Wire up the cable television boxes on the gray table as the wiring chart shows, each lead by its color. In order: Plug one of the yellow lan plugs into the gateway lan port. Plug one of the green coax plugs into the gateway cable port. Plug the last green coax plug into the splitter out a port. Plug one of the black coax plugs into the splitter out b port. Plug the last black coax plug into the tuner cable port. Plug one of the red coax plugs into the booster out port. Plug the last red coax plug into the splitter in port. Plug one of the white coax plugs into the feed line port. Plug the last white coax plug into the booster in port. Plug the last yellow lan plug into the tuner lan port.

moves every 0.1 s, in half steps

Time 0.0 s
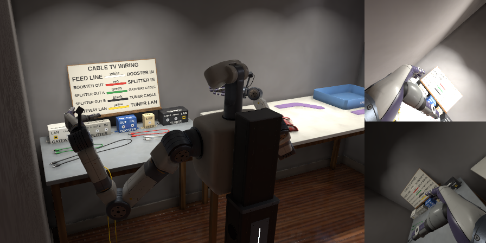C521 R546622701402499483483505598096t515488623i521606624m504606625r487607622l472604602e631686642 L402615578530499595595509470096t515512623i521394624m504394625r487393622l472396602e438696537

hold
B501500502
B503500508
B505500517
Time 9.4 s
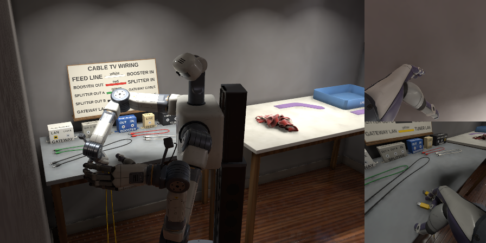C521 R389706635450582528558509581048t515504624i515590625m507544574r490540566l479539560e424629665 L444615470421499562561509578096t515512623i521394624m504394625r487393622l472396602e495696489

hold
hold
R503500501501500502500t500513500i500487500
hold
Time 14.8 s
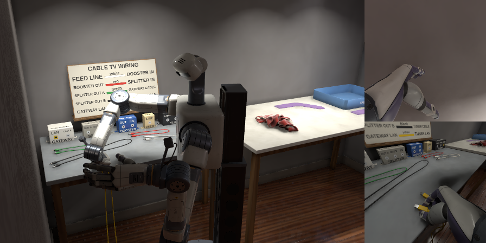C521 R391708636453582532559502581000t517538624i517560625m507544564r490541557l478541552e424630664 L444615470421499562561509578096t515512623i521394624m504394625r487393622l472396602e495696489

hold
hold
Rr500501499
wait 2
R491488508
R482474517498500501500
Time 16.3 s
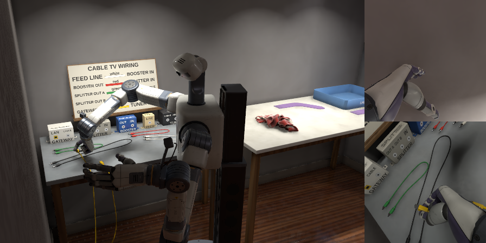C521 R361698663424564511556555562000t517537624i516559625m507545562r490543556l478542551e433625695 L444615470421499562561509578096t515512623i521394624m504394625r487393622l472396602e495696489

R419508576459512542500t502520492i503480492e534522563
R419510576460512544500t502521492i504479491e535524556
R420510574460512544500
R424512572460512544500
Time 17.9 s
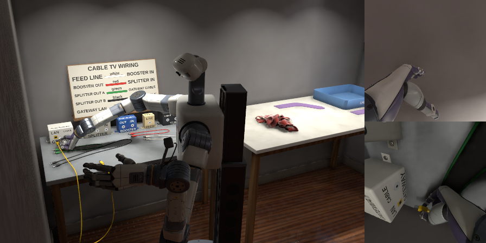C521 R324702697400505507505600502000t515537624i516560625m507545562r490543555l478542551e443644710 L444615470421499562561509578096t515512623i521394624m504394625r487393622l472396602e495696489

hold
R499500498498500501500
hold
hold
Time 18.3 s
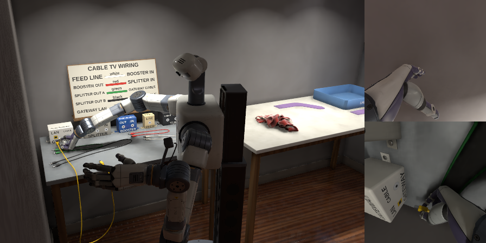C521 R324702696400505507505600502000t515537624i516560626m507545562r490543555l478542551e443644710 L444615470421499562561509578096t515512623i521394624m504394625r487393622l472396602e495696489

hold
hold
hold
hold
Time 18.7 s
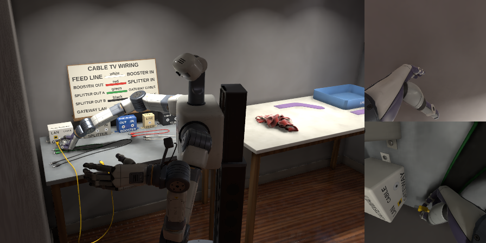C521 R324702696400505507505600502000t515537624i516560626m507545562r490543555l478542551e443644710 L444615470421499562561509578096t515512623i521394624m504394625r487393622l472396602e495696489

hold
hold
hold
hold
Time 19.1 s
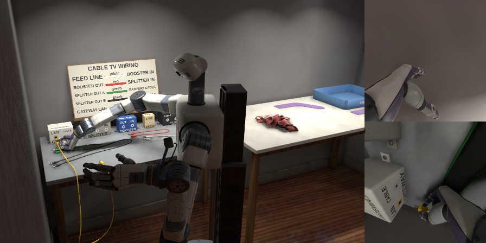C521 R324702696400505507505600502000t515537624i516560626m507545562r490543555l478542551e443644710 L444615470421499562561509578096t515512623i521394624m504394625r487393622l472396602e495696489

hold
hold
hold
hold
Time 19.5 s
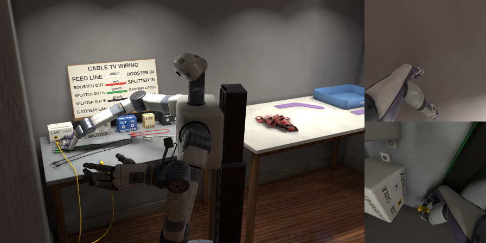C521 R324702696400505507505600502000t515537624i516560626m507545562r490543555l478542551e443644710 L444615470421499562561509578096t515512623i521394624m504394625r487393622l472396602e495696489

hold
hold
hold
R495500512496500500500
R491500524492498502500
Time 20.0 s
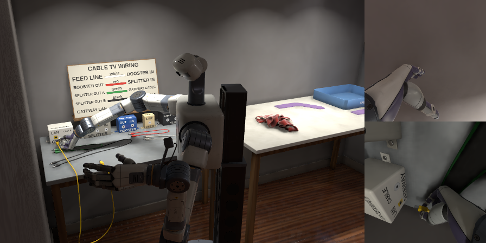C521 R324701698400505506505600499000t515537624i516560626m507545562r490543555l478542551e443644710 L444615470421499562561509578096t515512623i521394624m504394625r487393622l472396602e495696489

R486500536488494503500
R484498539486490504500
R486496536489492504500t501512496i501488496e500500500
R489498525492496502500t501510497i501489497e498502497
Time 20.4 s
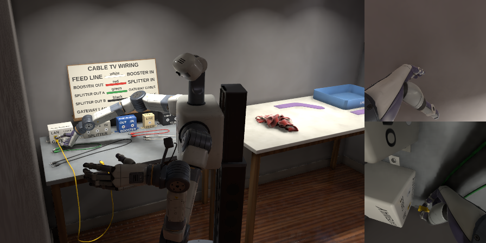C521 R321701704400503501503600491000t515537624i515560625m507545562r490543555l478542551e443644710 L444614470421499562561509578096t515512623i521394624m504394625r487393622l472396602e495696489

R494498513497498502500t502513496i502487496
R499500505t502510497i502489497
Rt501511497
hold
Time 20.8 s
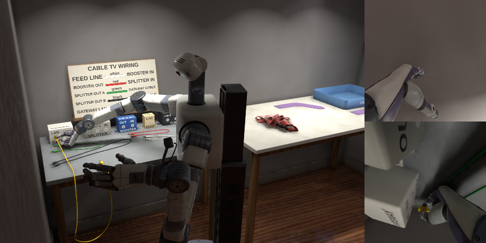C521 R321701706400503500502599490000t515537624i516560626m507545562r490543555l478542551e443644710 L444615470421499562561509578096t515512623i521394624m504394625r487393622l472396602e495696489

R498500501
hold
hold
hold
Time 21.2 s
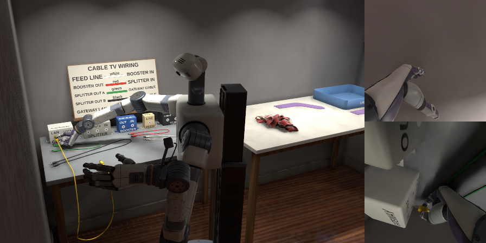C521 R320701706400502500502599490000t515537624i516561626m507545562r490543555l478542551e443644709 L444615470421499562561509578096t515512623i521394624m504394625r487393622l472396602e495696489

hold
hold
hold
hold
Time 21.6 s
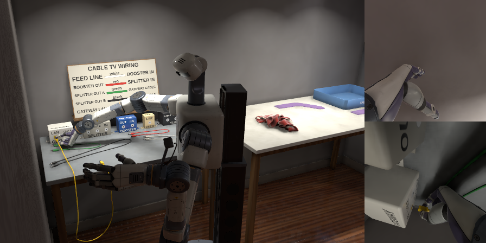C521 R320701706400503500502599490000t515537624i516561626m507545562r490543555l478542551e443645709 L444615470421499562561509578096t515512623i521394624m504394625r487393622l472396602e495696489

hold
hold
hold
hold
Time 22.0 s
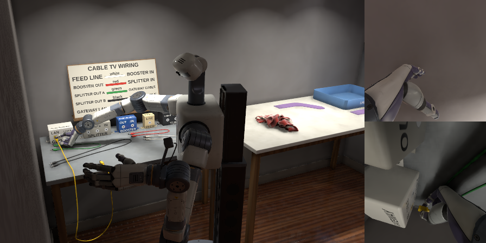C521 R320701706400503500502599490000t515537624i516561626m507545562r490543555l478542551e443645709 L444615470421499562561509578096t515512623i521394624m504394625r487393622l472396602e495696489

hold
hold
hold
hold
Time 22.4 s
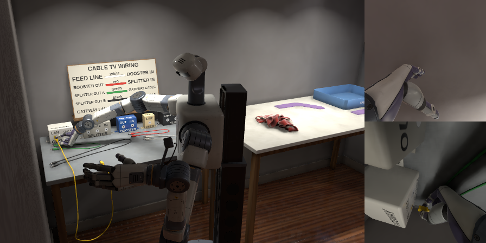C521 R320701706400503500502599490000t515537624i516561626m507545562r490543555l478542551e443644709 L444615470421499562561509578096t515512623i521394624m504394625r487393622l472396602e495696489

hold
hold
hold
hold
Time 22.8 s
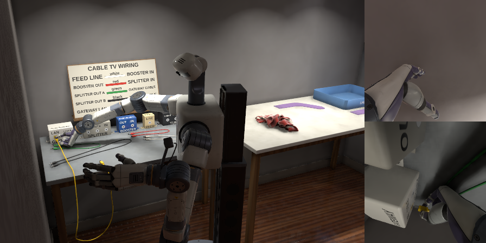C521 R320701706400503500502599490000t515537624i516561626m507545562r490543555l478542551e443645709 L444615470421499562561509578096t515512623i521394624m504394625r487393622l472396602e495696489

hold
hold
hold
hold
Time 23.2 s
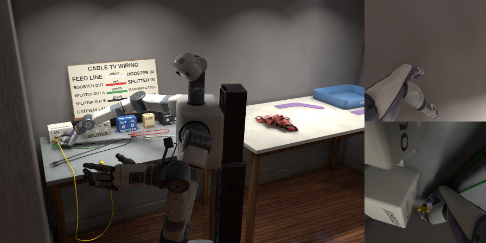C521 R320701706400502500502599490000t515537624i516561626m507545562r490543555l478542551e443645709 L444615470421499562561509578096t515512623i521394624m504394625r487393622l472396602e495696489

hold
hold
hold
hold
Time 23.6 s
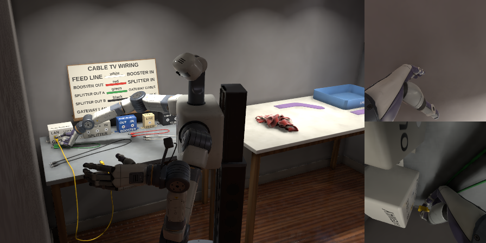C521 R320701706400503500502599490000t515537624i516561626m507545562r490543555l478542551e443645709 L444615470421499562561509578096t515512623i521394624m504394625r487393622l472396602e495696489

hold
hold
hold
hold
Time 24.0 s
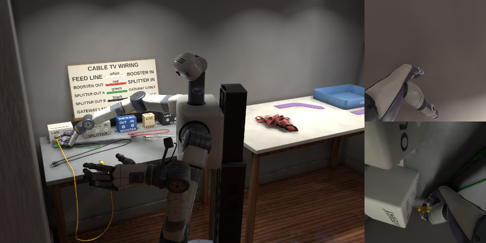C521 R320701706400503500502599490000t515537624i516561626m507545562r490543555l478542551e443645709 L444615470421499562561509578096t515512623i521394624m504394625r487393622l472396602e495696489

hold
hold
hold
hold
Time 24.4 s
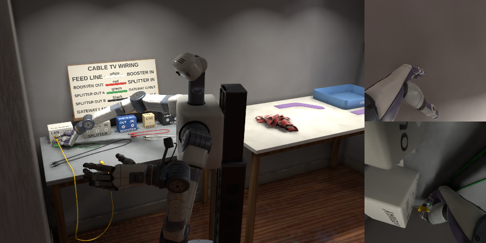C521 R320701706400503500502599490000t514537624i516561626m507545562r490543555l478542551e443645709 L444615470421499562561509578096t515512623i521394624m504394625r487393622l472396602e495696489

hold
hold
hold
hold
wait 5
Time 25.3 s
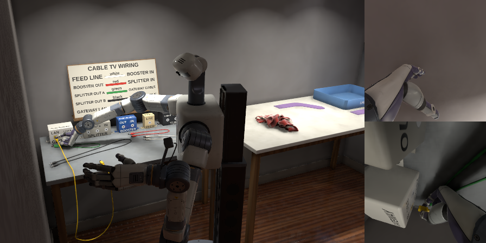C521 R320701706400503500502599490000t514538624i516561626m507545562r490543555l478542551e443645709 L444615470421499562561509578096t515512623i521394624m504394625r487393622l472396602e495696489

hold
hold
hold
hold
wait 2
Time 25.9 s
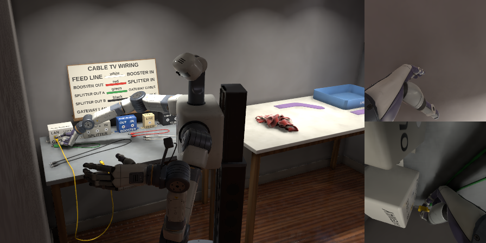C521 R320701706400503500502599490000t514538624i516561626m507545562r490543555l478542551e443645709 L444615470421499562561509578096t515512623i521394624m504394625r487393622l472396602e495696489

hold
R497498499499504498500
R497498499498506497500
R497498499
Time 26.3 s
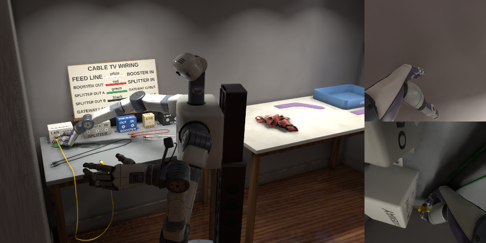C521 R320701706400504502503599490000t514538624i516561626m507545562r490543555l478542551e442644709 L444615470421499562561509578096t515512623i521394624m504394625r487393622l472396602e495696489

R499500503
R499500505
R497500506
R497500506
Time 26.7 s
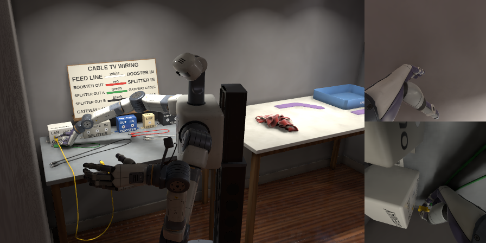C521 R320701706400504503504599489000t514538624i516561626m507545562r490543555l478542551e442644708 L444615470421499562561509578096t515512623i521394624m504394625r487393622l472396602e495696489

R497500506
R497500506
R497500506
R498500508
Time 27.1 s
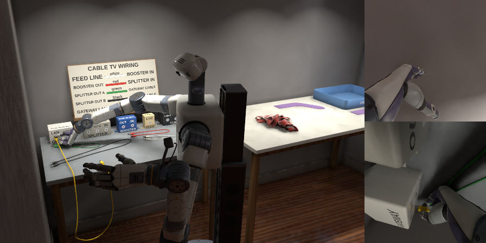C521 R319701708400504503504599489000t514538624i516561626m507545562r490543555l478542551e442645708 L444615470421499562561509578096t515512623i521394624m504394625r487393622l472396602e495696489

R498500508
R497500506t503513496i502485495
Rt504515495i503483494
Rt504517494i503481493
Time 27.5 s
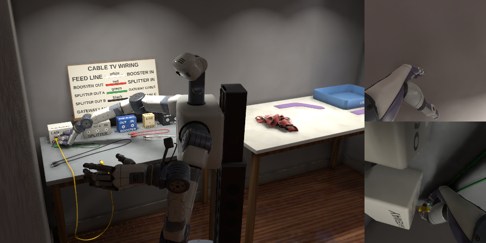C521 R319701708400504502504599489000t513538624i516561626m507545562r490543555l478542551e442646708 L444615470421499562561509578096t515512623i521394624m504394625r487393622l472396602e495696489

Rt504519492i503478491
Rt504521491i503476490
Rt504523491
Rt504522491
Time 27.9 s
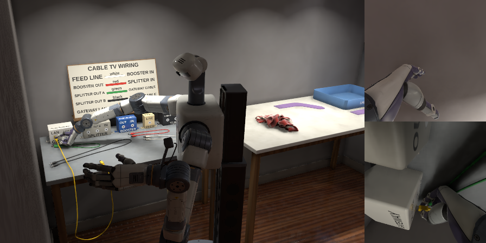C521 R319701708400504502504599489000t514541623i528559626m507545562r490543555l478542551e442646708 L444615470421499562561509578096t515512623i521394624m504394625r487393622l472396602e495696489

Ri492478490
Ri488480491
hold
hold
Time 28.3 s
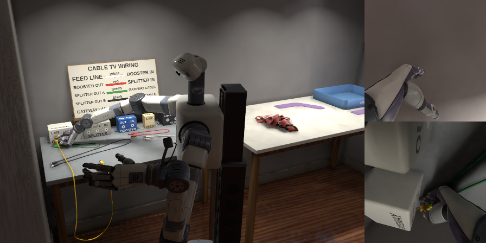C521 R319701709400504503504599489000t507544622i520561626m507545562r490543555l478542551e442646708 L444614470421499562561509578096t515512623i521394624m504394625r487393622l472396602e495696489

Rt510513495i499478491
Rt511511497i501481493
Rt511506499i500488496
hold
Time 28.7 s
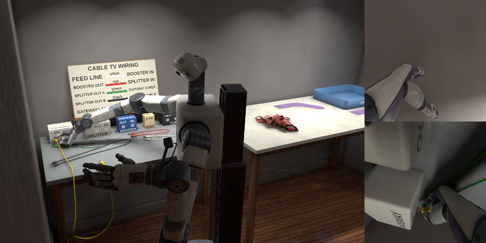C521 R318701709400504503504599489000t505540623i517559626m507545562r490543555l478542551e442646708 L444615470421499562561509578096t515512623i521394624m504394625r487393622l472396602e495696489

hold
Rt508512497
hold
hold
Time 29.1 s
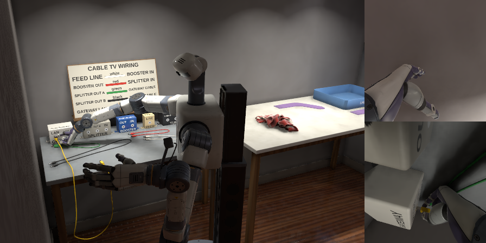C521 R318701709400504503504599489000t508537624i516560626m507545562r490543555l478542551e442646708 L444615470421499562561509578096t515512623i521394624m504394625r487393622l472396602e495696489

Rt505513496i502490497
hold
hold
Rt504512496
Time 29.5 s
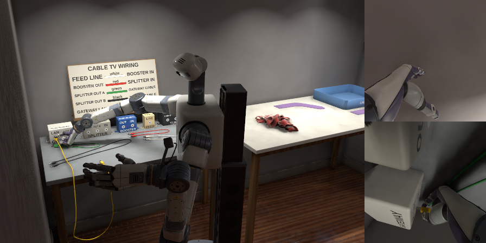C521 R319701709400504503504599489000t508538624i517560626m507545562r490543555l478542551e442646708 L444615470421499562561509578096t515512623i521394624m504394625r487393622l472396602e495696489

hold
hold
hold
hold
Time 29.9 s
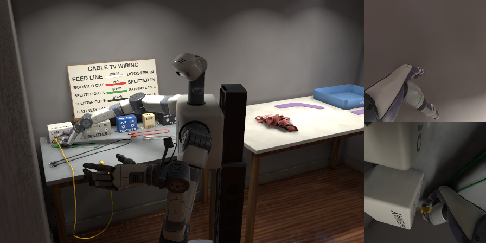C521 R319701709400504503504599489000t506539623i517560626m507545562r490543555l478542551e442646708 L444615470421499562561509578096t515512623i521394624m504394625r487393622l472396602e495696489

hold
hold
hold
hold
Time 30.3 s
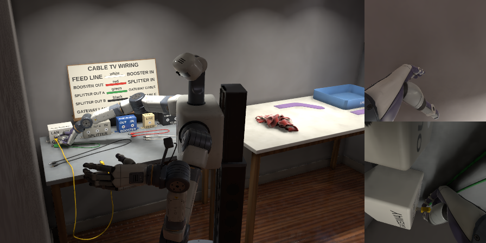C521 R319701709400504503504599489000t506539623i517560626m507545562r490543555l478542551e442646708 L444615470421499562561509578096t515512623i521394624m504394625r487393622l472396602e495696489

hold
hold
R501500495
R504500491
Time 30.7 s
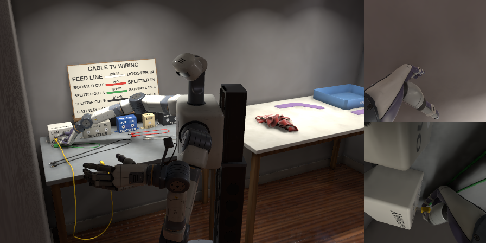C521 R319701708400504503504599489000t506539623i517560626m507545562r490543555l478542551e442646708 L444615470421499562561509578096t515512623i521394624m504394625r487393622l472396602e495696489

R505500488
R506500490
R503500494t509510498i500488496
hold
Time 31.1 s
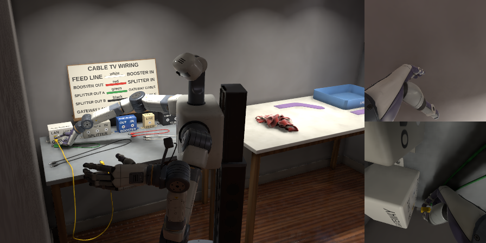C521 R320701706400504503504599489000t507539623i517560626m507545562r490543555l478542551e442644708 L444615470421499562561509578096t515512623i521394624m504394625r487393622l472396602e495696489

hold
hold
hold
hold
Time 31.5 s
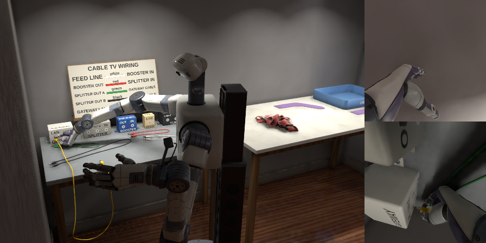C521 R320701706400504503504599489000t509537624i516560626m507545562r490543555l478542551e442644708 L444615470421499562561509578096t515512623i521394624m504394625r487393622l472396602e495696489

hold
hold
hold
R501500502504506502500
R501500502507514505500
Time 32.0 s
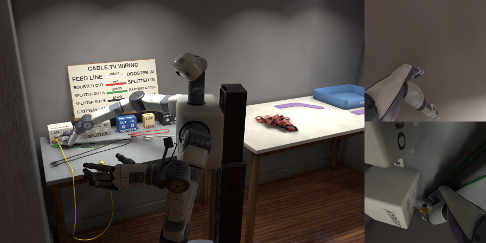C521 R320701707400503506502600491000t509537624i516560626m507545562r490543555l478542551e442644708 L444614470421499562561509578096t515512623i521394624m504394625r487393622l472396602e495696489

R501500502508514507500
R499502503506512506500
R500502504504508502500
R499500503e498496497
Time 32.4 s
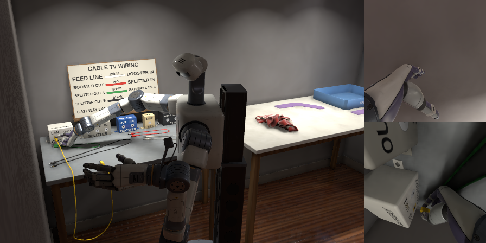C521 R320701707401500513499600495000t510537624i516560626m507545562r490543555l478542551e441642707 L444614470421499562561509578096t515512623i521394624m504394625r487393622l472396602e495696489

Ri502488496e498492497
R498500504
R499502503
hold
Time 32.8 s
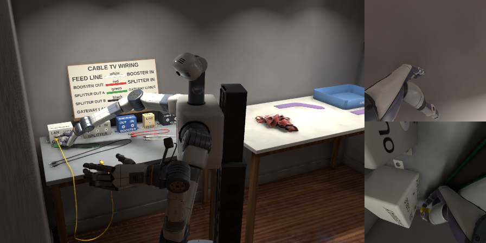C521 R320701708401500513499600495000t510537624i516560626m507545562r490543555l478542551e440641706 L444615470421499562561509578096t515512623i521394624m504394625r487393622l472396602e495696489

hold
hold
hold
hold
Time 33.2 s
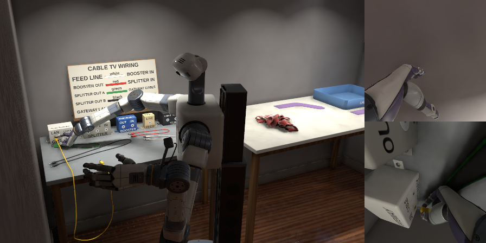C521 R320701708401500513499600495000t510537624i516560626m507545562r490543555l478542551e440641707 L444615470421499562561509578096t515512623i521394624m504394625r487393622l472396602e495696489

hold
hold
hold
hold
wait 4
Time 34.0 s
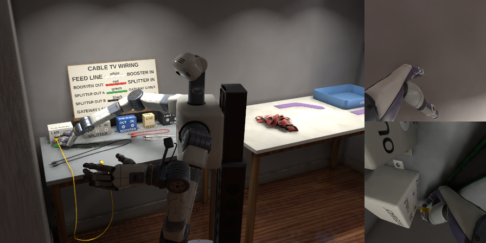C521 R320701708401500513499600495000t510537624i516560626m507545562r490543555l478542551e440641706 L444615470421499562561509578096t515512623i521394624m504394625r487393622l472396602e495696489

hold
hold
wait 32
R499502503
hold
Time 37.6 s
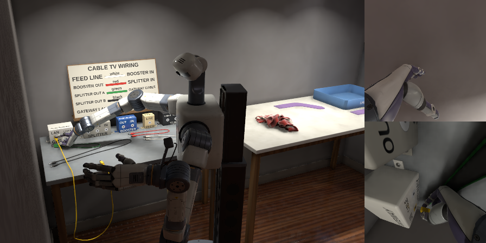C521 R320701708401500513499600495000t510537624i516560626m507545562r490543555l478542551e440642706 L444615470421499562561509578096t515512623i521394624m504394625r487393622l472396602e495696489

R498502504
R497502506t506515495i502486495
Rt507517494i503484494
R499502505t507519493i503482493
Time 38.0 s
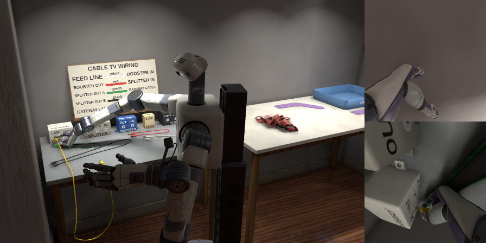C521 R319701709401500513499600495000t510537624i516559626m507545562r490543555l478542551e440642706 L444615470421499562561509578096t515512623i521394624m504394625r487393622l472396602e495696489

R497502506t507521492i503479492
Rt507523491i503477490
R498502504t508524491
R498502504
